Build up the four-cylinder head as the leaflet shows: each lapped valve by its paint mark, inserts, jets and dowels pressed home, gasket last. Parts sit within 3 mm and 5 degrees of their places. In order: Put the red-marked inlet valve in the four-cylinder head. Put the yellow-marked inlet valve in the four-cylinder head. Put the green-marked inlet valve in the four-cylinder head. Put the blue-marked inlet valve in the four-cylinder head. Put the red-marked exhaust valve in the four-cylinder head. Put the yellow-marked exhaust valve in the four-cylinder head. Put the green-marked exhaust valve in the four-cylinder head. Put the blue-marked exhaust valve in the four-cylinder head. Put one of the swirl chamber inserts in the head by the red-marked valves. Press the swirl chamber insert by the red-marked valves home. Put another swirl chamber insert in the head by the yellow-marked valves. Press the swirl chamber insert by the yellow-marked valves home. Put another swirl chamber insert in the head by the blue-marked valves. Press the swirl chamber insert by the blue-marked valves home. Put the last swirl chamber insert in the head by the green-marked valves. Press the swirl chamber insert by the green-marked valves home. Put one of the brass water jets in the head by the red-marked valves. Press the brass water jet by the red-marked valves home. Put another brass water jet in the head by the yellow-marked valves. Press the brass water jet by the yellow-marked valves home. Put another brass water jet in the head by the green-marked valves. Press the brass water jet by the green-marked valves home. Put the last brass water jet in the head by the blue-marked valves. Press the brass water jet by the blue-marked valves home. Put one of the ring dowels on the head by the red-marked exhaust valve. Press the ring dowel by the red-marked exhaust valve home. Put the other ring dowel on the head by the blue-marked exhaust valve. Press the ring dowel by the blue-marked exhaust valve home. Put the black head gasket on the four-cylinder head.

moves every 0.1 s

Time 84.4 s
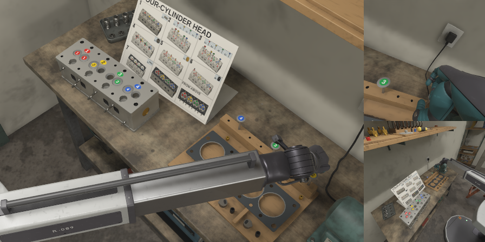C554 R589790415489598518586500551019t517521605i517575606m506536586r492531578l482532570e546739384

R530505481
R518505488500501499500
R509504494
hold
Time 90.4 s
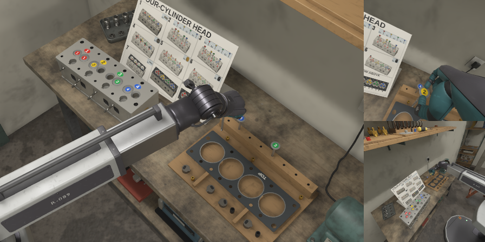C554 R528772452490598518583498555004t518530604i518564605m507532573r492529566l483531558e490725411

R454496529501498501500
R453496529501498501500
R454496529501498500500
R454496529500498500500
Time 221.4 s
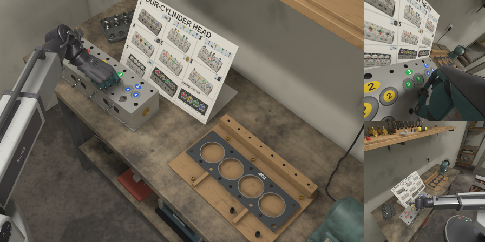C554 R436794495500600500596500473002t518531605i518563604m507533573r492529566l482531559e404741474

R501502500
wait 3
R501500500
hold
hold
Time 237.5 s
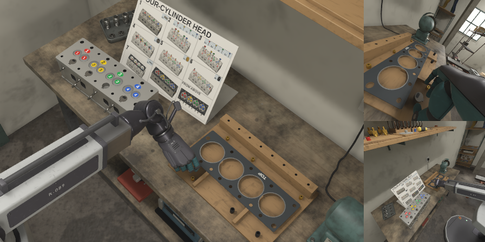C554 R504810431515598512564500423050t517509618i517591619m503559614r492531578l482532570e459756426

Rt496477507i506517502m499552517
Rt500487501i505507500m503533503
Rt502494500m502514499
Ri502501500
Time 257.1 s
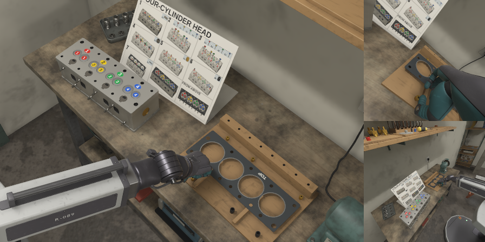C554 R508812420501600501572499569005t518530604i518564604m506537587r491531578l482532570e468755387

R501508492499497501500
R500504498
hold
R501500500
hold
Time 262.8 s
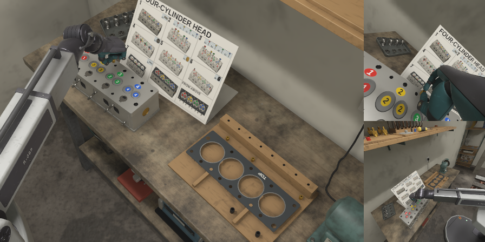C554 R439787518501600499571500570000t517537604i519557604m507533576r492529569l483531561e418735470

R462503536
R463505537
R465506536
R472507530
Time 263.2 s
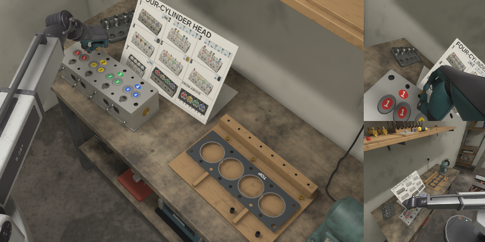C554 R423790534501600499571500570000t517537604i519557604m507533576r492529569l483531561e404737486

R480507523
R489506514
R496504507
R499502502
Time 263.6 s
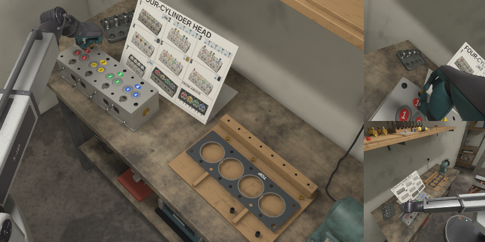C554 R419792540500600499571500570000t517537604i519557604m507533576r492529569l483531561e399740492

hold
hold
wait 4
R504500500
R506501500
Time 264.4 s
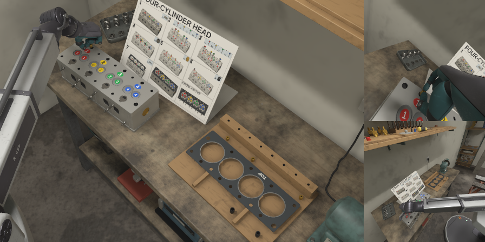C554 R419792540500600500571500570000t517537604i519557604m507533576r492529569l483531561e399740492

R505502500
R502503499
R501503499
R501503499
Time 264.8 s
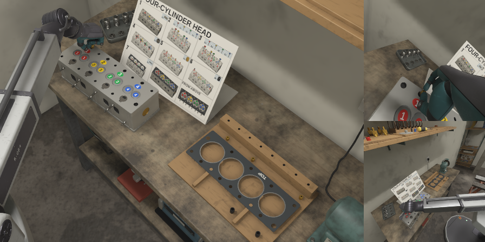C554 R420793540500600500571500570000t517537604i519557604m507533576r492529569l483531561e400741492

R501503500
R500505500
hold
hold
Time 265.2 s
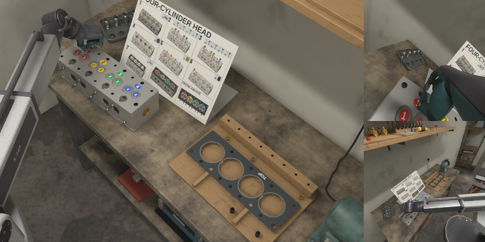C554 R419794540500600500571500570000t517537604i520557603m507533576r492529569l483531561e400741492

hold
R502500499
R502496499
R502494500
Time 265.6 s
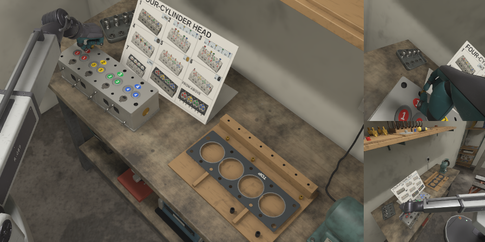C554 R420793540500600500571500570000t517537604i519556603m507533576r492529569l483531561e400741492

R502494499
hold
hold
R501499500
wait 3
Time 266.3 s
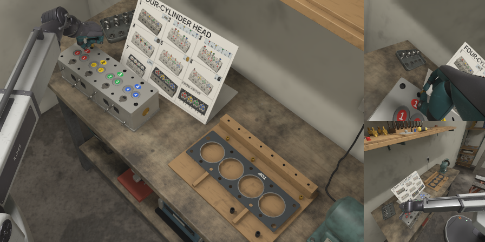C554 R420792540500600500571500570000t517537605i519556604m507533576r492529569l483531561e400739492

hold
hold
R501500500
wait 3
R500501499t501503497i500497499
R498503499
R498504500
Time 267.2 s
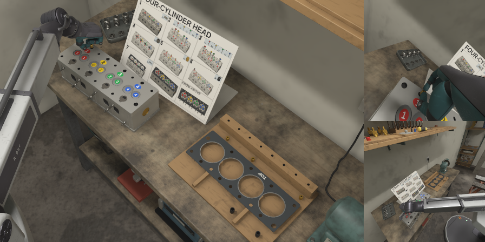C554 R419793539500600500571500570000t518537604i519557604m507533576r492529569l483531561e399740492

R500504500
R502504500
R502503499
R501504499
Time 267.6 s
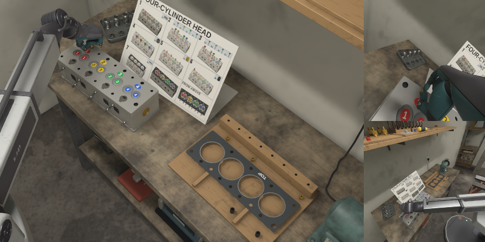C554 R419794540500600500571500570000t518538603i519558605m507533576r492529569l483531561e399741492

R501505500
Rt500501500i501495497
hold
Rt501499502i501494496
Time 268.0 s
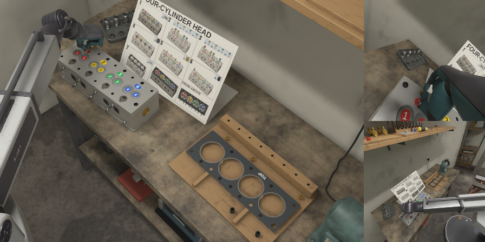C554 R419795540500600500571500570000t517539601i519559605m507533576r492529569l483531561e400742493

hold
hold
R501503499
hold
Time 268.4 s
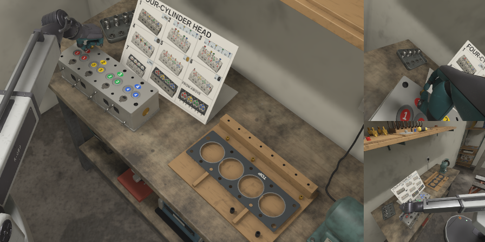C554 R419795540500600500571500570000t518539601i519558605m507533576r492529569l483531561e400742493

hold
hold
hold
R501502500
R502502500
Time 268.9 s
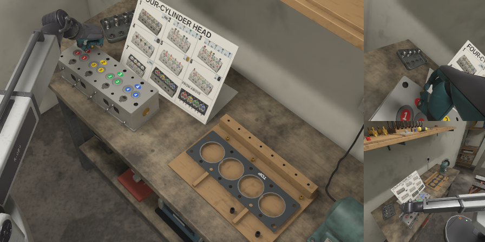C554 R419795540500600500571500570000t518538602i519558605m507533576r492529569l483531561e400742493

hold
hold
hold
R500498499
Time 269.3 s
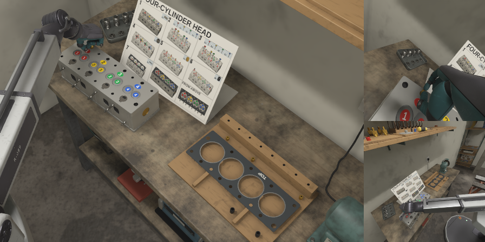C554 R419795540500600500571500570000t518538602i519558604m507533576r492529569l483531561e400742493

R500495499
R499494499t499500501
R500494499m500500501r499500499l500500501
Rt499503499i500499500r499500500l500500502
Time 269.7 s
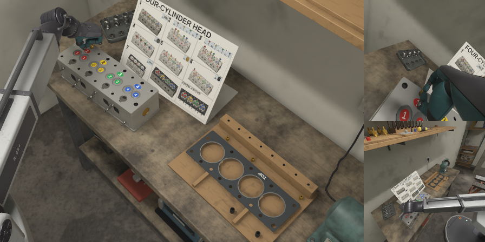C554 R419792540500600500571500570000t517538604i520553601m507533576r492529569l483531561e399740492

Rt500503499i500499500m500500502
Rt500503499i500499500
Rt500503499i500498499m499500500r500500499
Rm500500499r500500498l501500500
Rt501500499i500501500m500501500r500500499l501500501
Rt500495500i499507502m500501503r500501503l500500502
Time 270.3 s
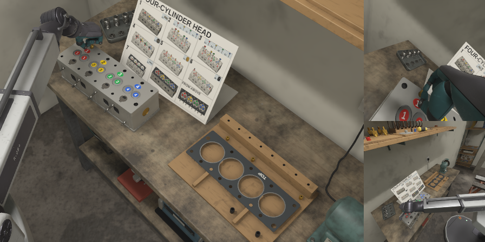C554 R419792540500600500571500570000t517540603i520553602m507533577r492529570l483531562e399740492

Rt500491500i498513503l500500505
Rt500489502i498513503m499500507r500501503l500502508
Rt500492503m500501506r500501503
Rt500496501m500501505r499501503l500502504
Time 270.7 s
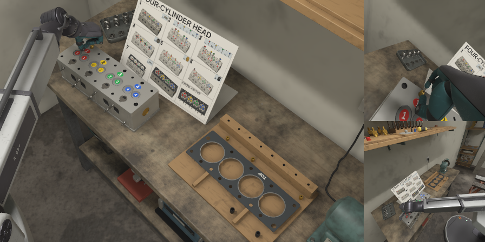C554 R419792540500600500571500570005t518530605i518566605m506534584r492531575l482532568e399740492

Rr499501503
Rm500501502l500500502
Rm500502501r500500501
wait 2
R501503500
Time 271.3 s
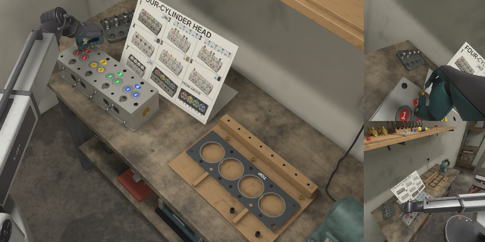C554 R419792540500600500571500570008t517529604i518567605m507537586r491532578l481532571e399740492

R502506501
R502507500
R501507499
R500505498
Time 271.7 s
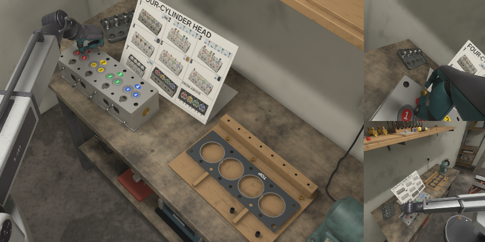C554 R419796540500600500571500570008t517529604i518567605m507537586r491532578l481532571e399742493

R499502498
R500499498
R500498498
hold
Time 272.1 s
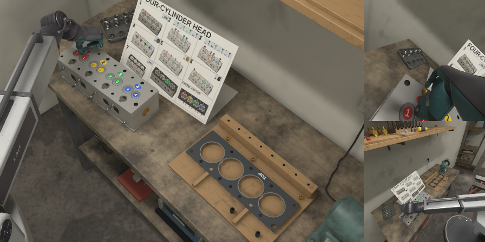C554 R418795539500600500571500570008t517529604i518567605m507537586r491532578l481532571e399743492

R500499499
R500499499
R500498498
R500497498
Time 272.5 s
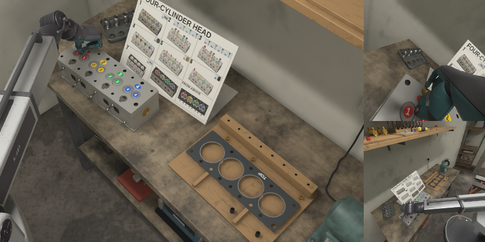C554 R418795539500600500571500570009t517529604i518567605m507537586r491532578l481532571e398742491

Ri500499500
R501499499
R501499499
hold
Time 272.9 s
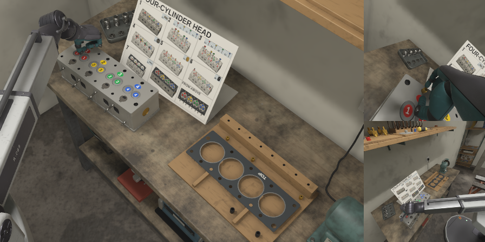C554 R417794538500600500571500570008t517528604i518567605m507537586r491532578l481532571e398742491

R502500500
R503500501
R503500501
R503500502
